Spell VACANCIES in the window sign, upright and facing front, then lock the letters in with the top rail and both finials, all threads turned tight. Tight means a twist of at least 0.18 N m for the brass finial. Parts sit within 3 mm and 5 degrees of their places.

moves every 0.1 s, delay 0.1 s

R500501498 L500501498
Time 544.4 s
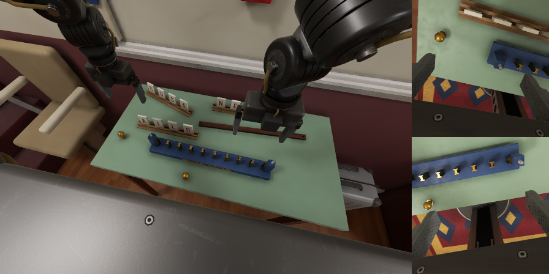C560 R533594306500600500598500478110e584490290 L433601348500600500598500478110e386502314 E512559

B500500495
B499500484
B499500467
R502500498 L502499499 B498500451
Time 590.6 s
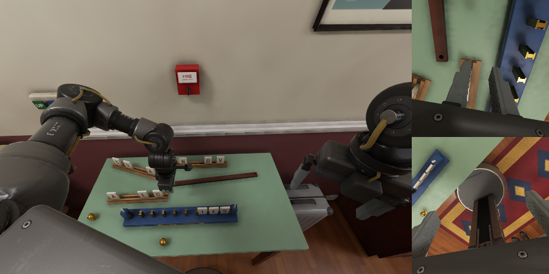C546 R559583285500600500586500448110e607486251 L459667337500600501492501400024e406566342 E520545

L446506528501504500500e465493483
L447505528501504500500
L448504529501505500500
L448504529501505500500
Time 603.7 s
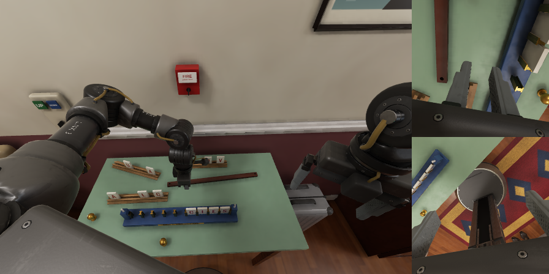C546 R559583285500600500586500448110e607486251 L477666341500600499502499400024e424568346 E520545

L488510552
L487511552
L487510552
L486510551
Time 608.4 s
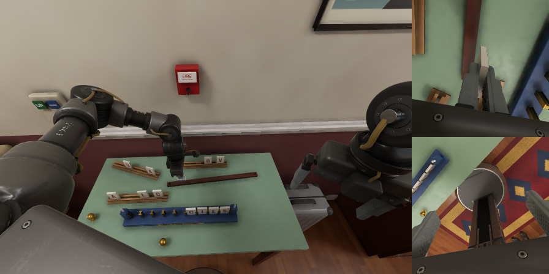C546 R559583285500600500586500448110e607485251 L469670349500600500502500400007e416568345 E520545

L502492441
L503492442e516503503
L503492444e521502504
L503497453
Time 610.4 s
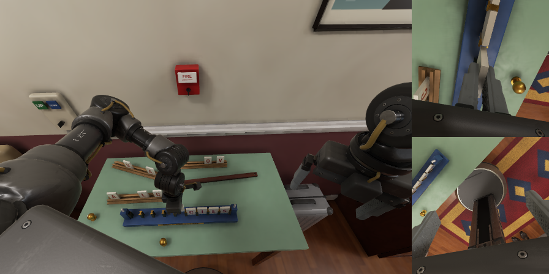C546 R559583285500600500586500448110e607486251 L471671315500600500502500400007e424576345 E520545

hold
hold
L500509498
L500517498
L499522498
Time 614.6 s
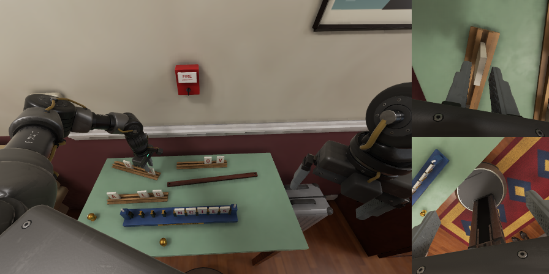C546 R559583285500600500586500448110e607486251 L426681371500600500469500405024e391569335 E520545

L499514498
L500507498
hold
hold
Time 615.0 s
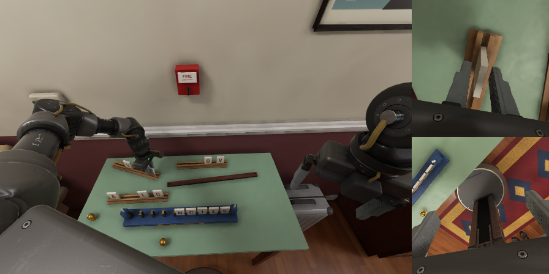C546 R559583285500600500586500448110e607486251 L425686371500600500469500405024e393573335 E520545

L500500498500500500476
hold
hold
hold
hold
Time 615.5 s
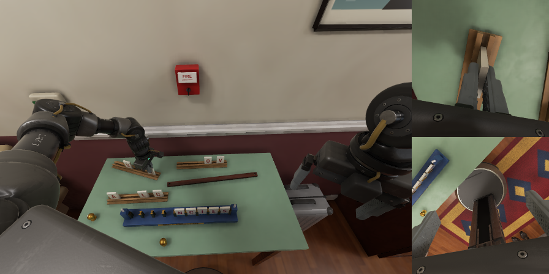C546 R559583285500600500586500448110e607486251 L425686371500600500469500405008e393573335 E520545

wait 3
L499488498
L501474497
L506463489500498500500
L512462478500496500500
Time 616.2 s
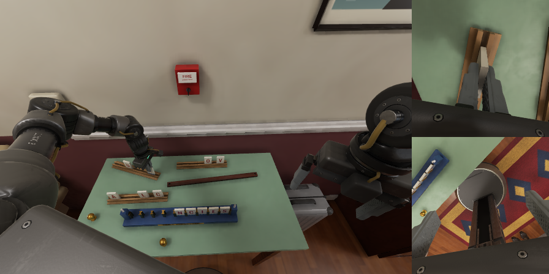C546 R559583285500600500586500448110e607486251 L426682370500600500469500405007e391570335 E520545

L519471465500495500500e498486501
L525483457499493500500e505494504
L528491453499492500500e509499506
L529493452499492500500
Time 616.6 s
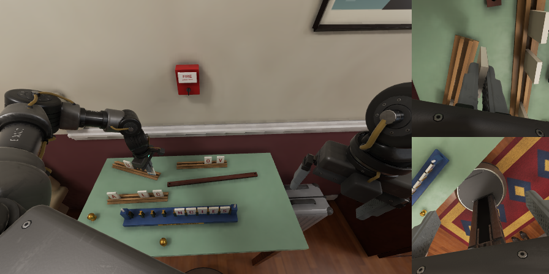C546 R559583285500600500586500448110e607486251 L432670359500600501476501403007e387564333 E520545

L529493451500492500500
L529493451500492500500
L529493451499492500500
L529493451499492500500e533505517
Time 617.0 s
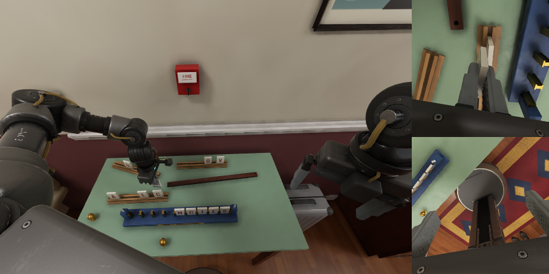C546 R559583285500600500586500448110e607486251 L443667340500600501487501401007e390565335 E520545

L529494452499492500500
L528496454500492500500
L522503463500494500500
L516510472500495500500
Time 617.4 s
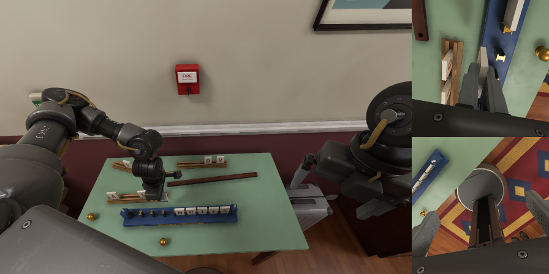C546 R559583285500600500586500448110e607485251 L454664322501600500498500400007e402568341 E520545

L507512484
L502510493
L499506498
hold
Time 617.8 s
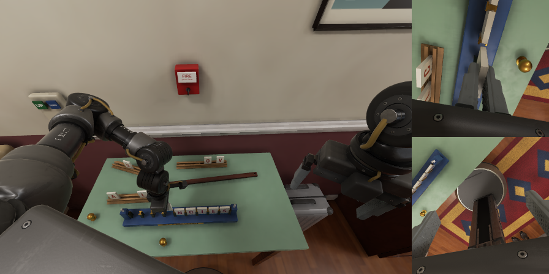C546 R559583285500600500586500448110e607485251 L458667315500600500502500400007e410573342 E520545

hold
hold
L500502498
L500503499
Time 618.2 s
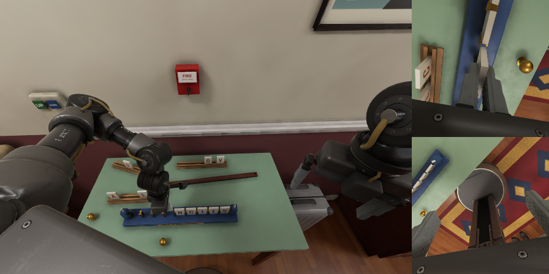C546 R559583285500600500586500448110e607485251 L459668315501600500502500400007e410574342 E520545

L500505499
L500505499
L500506498
L500505498
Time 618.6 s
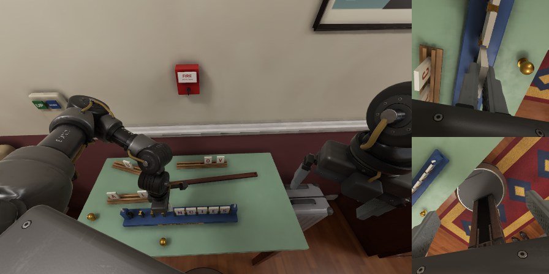C546 R559583285500600500586500448110e607485251 L459669315501600500502500400007e410575342 E520545

L499504498
hold
hold
hold
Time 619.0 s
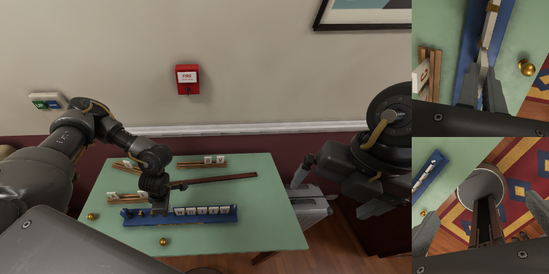C546 R559583285500600500586500448110e607485251 L459671315501600500502500400007e410576342 E520545

L500508498
L500517498500500501500
L500522498
L500520499
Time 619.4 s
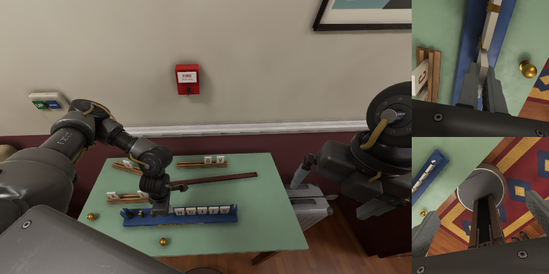C546 R559583285500600500586500448110e607485251 L459673315500600500502500400007e410578341 E520545

L500516499
L500511498500500500517e501503500
L499506498e502499501
hold
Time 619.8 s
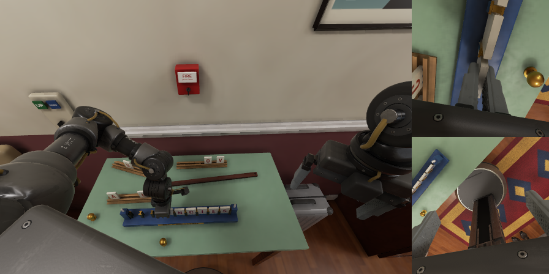C546 R559583285500600500586500448110e607485251 L459680315500600500502500400007e410582340 E520545

hold
hold
hold
hold
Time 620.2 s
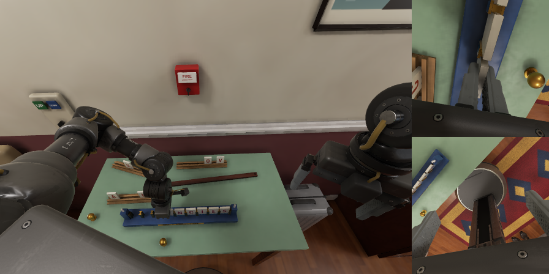C546 R559583285500600500586500448110e607486251 L459681315500600500502500400007e410582340 E520545

hold
hold
hold
L500489499
L499477500
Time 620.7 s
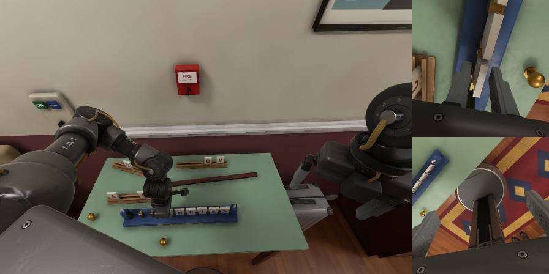C546 R559583285500600500586500448110e607486251 L459681315500600500502500400024e410582340 E520545

L494468507
L486469516
L478481528
L472495535500499500500
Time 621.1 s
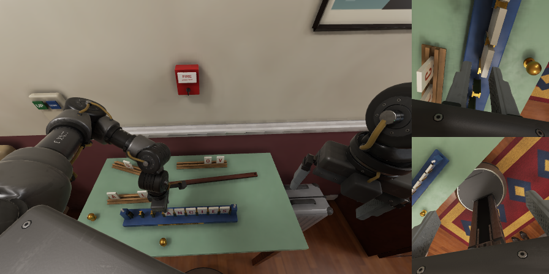C546 R559583285500600500586500448110e607486251 L456670318500600500502500400024e406574341 E520545

L469506539
L470510538e475493489
L477515529e488498494
L485517519
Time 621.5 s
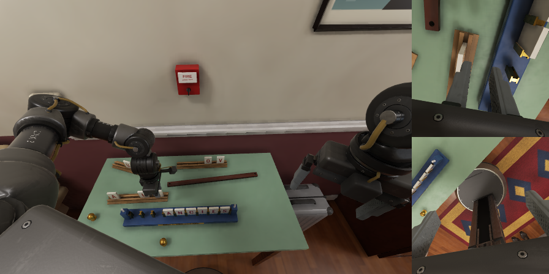C546 R559583285500600500586500448110e608486251 L446670333500600500503500400024e392569335 E520545

L493512509
hold
L499501499
hold
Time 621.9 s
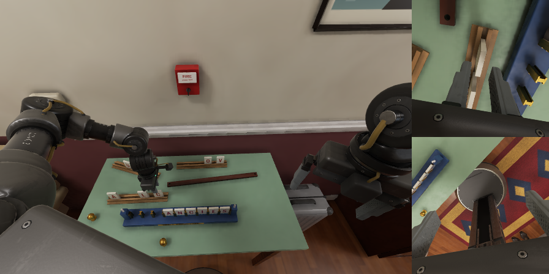C546 R559583285500600500586500448110e607486251 L441675339500600500503500400024e390570334 E520545

hold
L500509498
L500518498
L500525498
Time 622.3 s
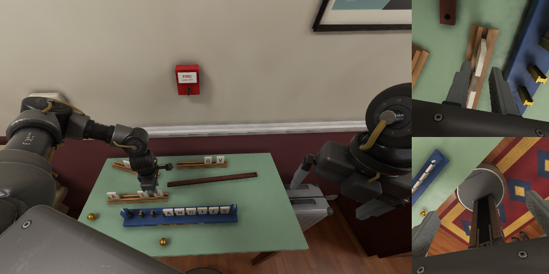C546 R559583285500600500586500448110e607486251 L442676339500600500503500400024e390571334 E520545

L500524499
L500520499
L499514498
L500507498
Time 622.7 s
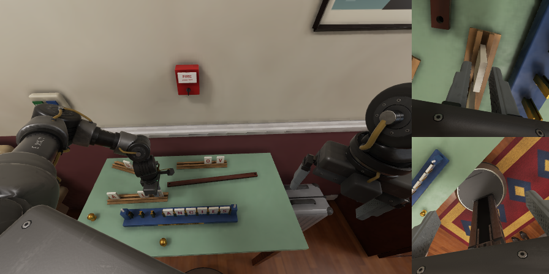C546 R559583285500600500586500448110e607486251 L442685339500600500503500400024e392576334 E520545

hold
hold
L499500499500500500476
hold
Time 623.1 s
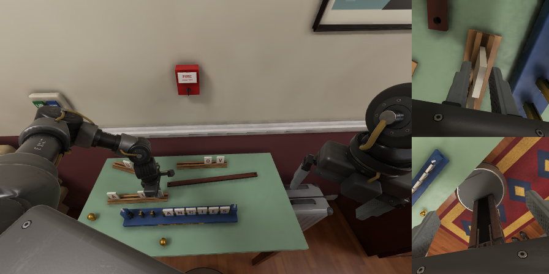C546 R559583285500600500586500448110e607486251 L442686338500600500503500400024e392577334 E520545

hold
L500501499
hold
hold
hold
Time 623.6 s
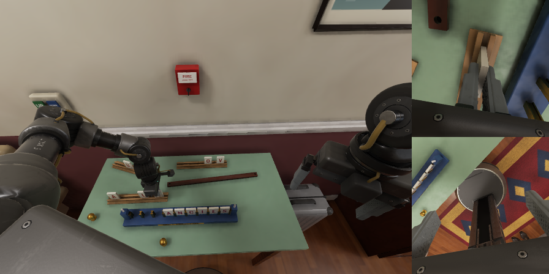C546 R559583285500600500586500448110e607486251 L442686339500600500503500400007e392577334 E520545

hold
L500487498
L501473495
L503465483e499480505
L506466467
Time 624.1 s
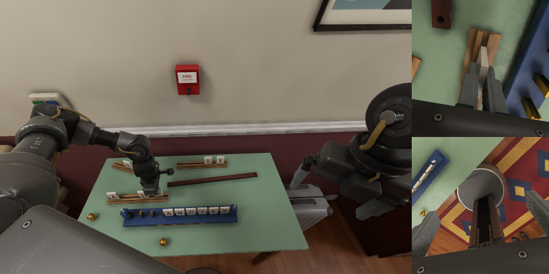C546 R559583285500600500586500448110e607486251 L442681338500600500503500400007e391575333 E520545

L509469455
L511475451500501500500
L510485457
L507493466
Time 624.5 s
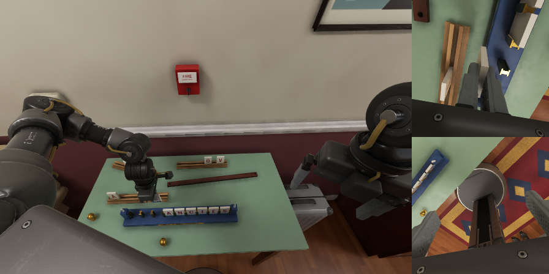C546 R559583285500600500586500448110e607486251 L445669324500600501503501400007e391570335 E520545

L504501480
L501506491
hold
hold
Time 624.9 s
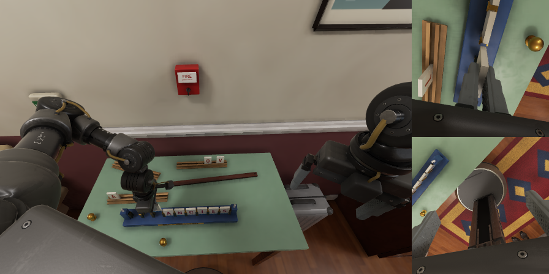C546 R559583285500600500586500448110e607485251 L447668315500600500502500400007e395572337 E520545

hold
hold
L500502498
L500504498
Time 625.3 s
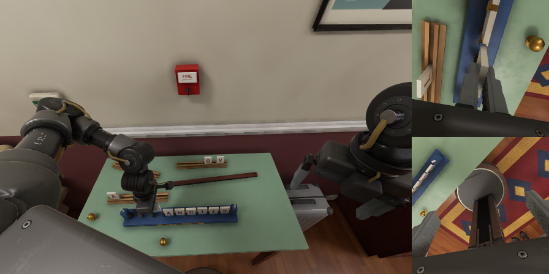C546 R559583285500600500586500448110e607486251 L447668315500600500502500400007e395573337 E520545

L500505498
L500506498
L499506498
L499506498
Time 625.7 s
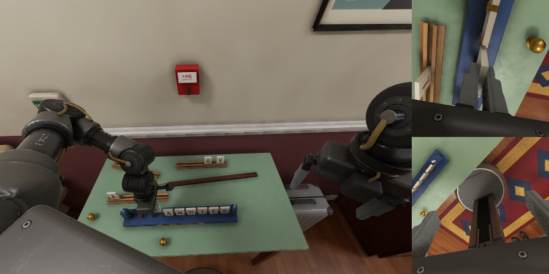C546 R559583285500600500586500448110e607486251 L447670314500600500502500400007e395574336 E520545

hold
hold
hold
L499499499
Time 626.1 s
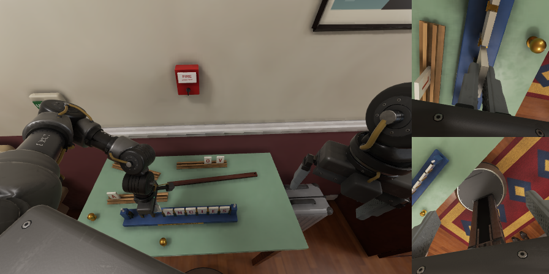C546 R559583285500600500586500448110e607486251 L446670315500600500502500400007e395574337 E520545

L499494499
L500491499
L500493498
L500499498e506495503
